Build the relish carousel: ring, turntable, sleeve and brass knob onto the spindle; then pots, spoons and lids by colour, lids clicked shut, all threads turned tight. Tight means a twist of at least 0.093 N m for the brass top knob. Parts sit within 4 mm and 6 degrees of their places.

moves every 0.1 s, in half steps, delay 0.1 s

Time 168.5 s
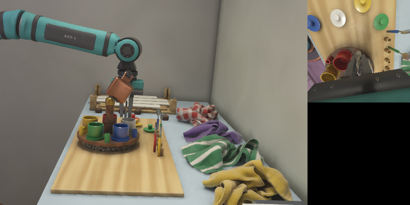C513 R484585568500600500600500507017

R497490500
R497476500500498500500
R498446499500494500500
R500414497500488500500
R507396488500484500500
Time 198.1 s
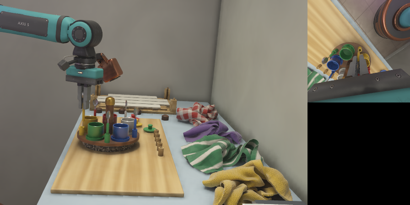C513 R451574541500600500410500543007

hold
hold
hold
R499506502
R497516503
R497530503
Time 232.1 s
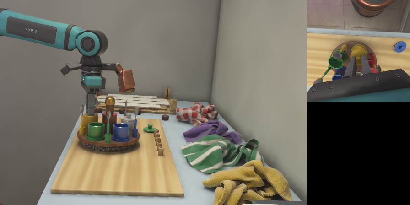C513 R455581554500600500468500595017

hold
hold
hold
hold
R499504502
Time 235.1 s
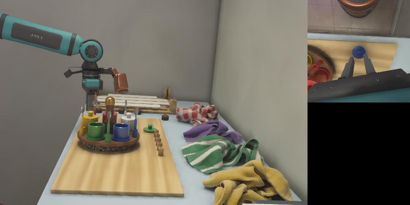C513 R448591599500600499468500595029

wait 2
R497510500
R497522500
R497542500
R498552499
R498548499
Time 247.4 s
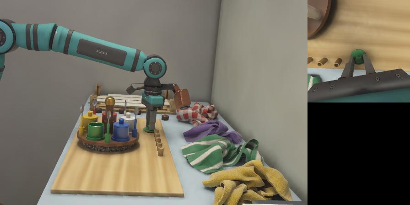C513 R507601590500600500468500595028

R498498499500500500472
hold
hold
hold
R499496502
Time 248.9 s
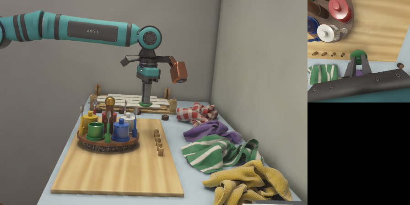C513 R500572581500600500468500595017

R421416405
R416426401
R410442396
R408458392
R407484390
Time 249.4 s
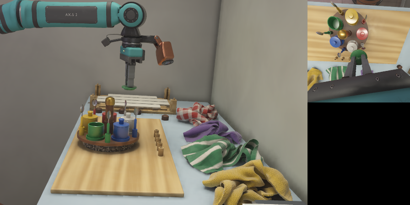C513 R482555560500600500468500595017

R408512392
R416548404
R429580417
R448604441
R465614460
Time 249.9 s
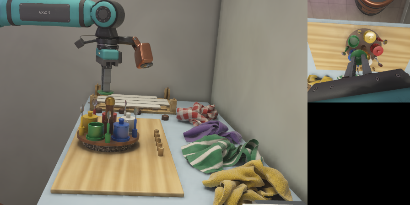C513 R467559541500600500468500595017

R478598479
R489572491
R494540498
hold
hold
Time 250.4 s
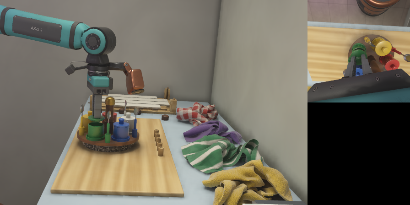C513 R463578535500600500468500595017

hold
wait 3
R499496504
hold
hold
hold
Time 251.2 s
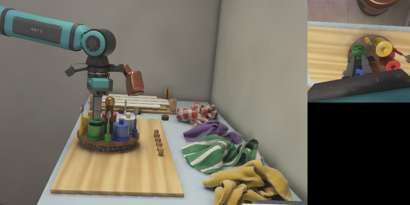C513 R463579535500600500468500595017

hold
R499506502
R499512502
R499516502
R497518500
R497520500
R497524500
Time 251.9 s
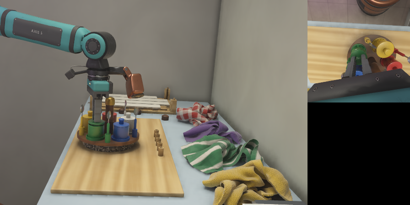C513 R463582535500600500468500595017

R499528502
R499536502
R499538502
R500536503
R499522504
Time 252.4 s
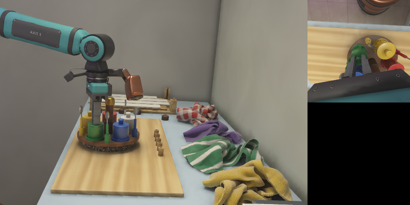C513 R462582535501600500468501595017

R499506504
R499494504
R497484503
R497482503
hold
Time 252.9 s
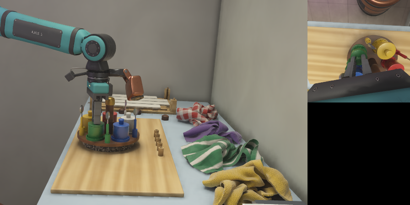C513 R463582535499600499468500595017

hold
hold
hold
hold
hold
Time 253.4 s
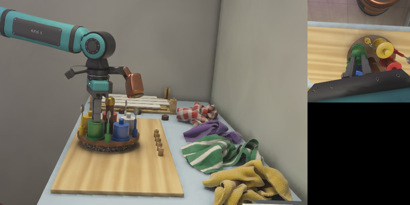C513 R462581536500600500468500595017

hold
hold
R497504503
R496508502
R497510500
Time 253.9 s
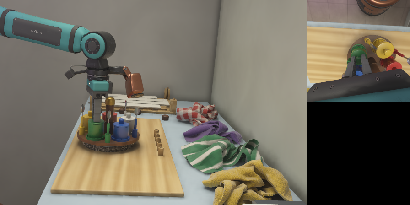C513 R462581536500600500468500595017

R499506502500500500511
R499502502
hold
hold
R499496502
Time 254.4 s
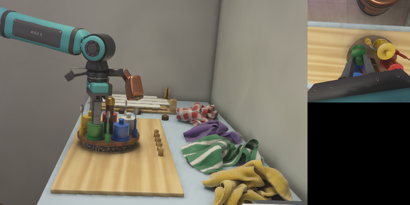C513 R462582535500600500468500595028

R499486502
R497470500
R496440499
R494412498
R491386492
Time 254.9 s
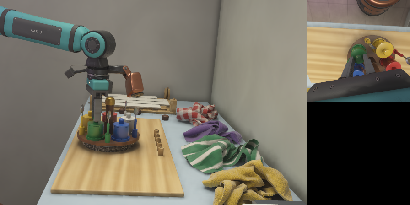C513 R462579535500600500468500595028

R486376483500500500532
R476382469
R469398459
R469432459
R474464465
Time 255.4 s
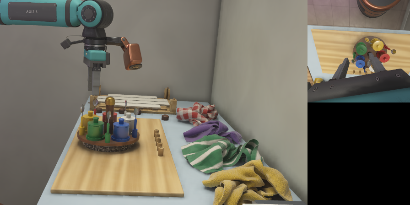C513 R459556531500600500468500595060

R481486479500500500500
hold
hold
R497498500
hold
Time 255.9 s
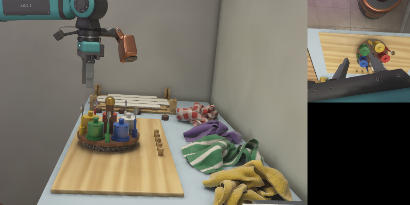C513 R456552526500600500468500595060

hold
hold
hold
hold
hold
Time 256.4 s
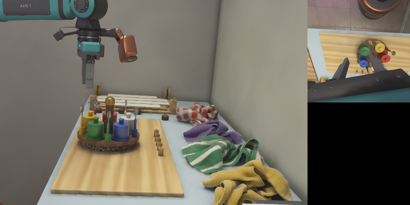C513 R456552526500600500468500595060

hold
hold
hold
hold
hold
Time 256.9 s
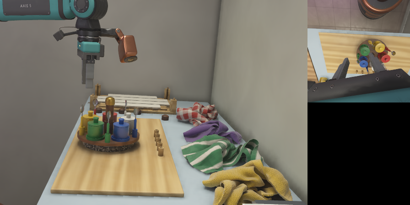C513 R456552526500600500468500595060

done
